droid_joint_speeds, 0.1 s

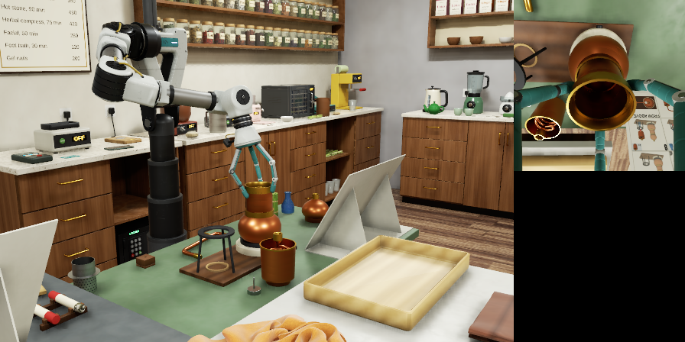R joints 66 42 -91 109 52 -73 11, 591 -135 918, 26 3 -96, 45 88 15, 79, tips 0 -44 198, 42 25 199, -38 23 199. Torso joints 501. Base. Camera 1516 -1332 1292, -60 77 -20, 79 61 -1

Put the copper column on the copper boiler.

[0.00, 0.00, 0.00, -0.01, 0.01, 0.01, -0.01, 0.66, 0.000, -0.304, 0.060, 0.395, 0.255, 0.120, -0.366, 0.220, 0.117, 0.000, 0.000, 0.000, 0.00]
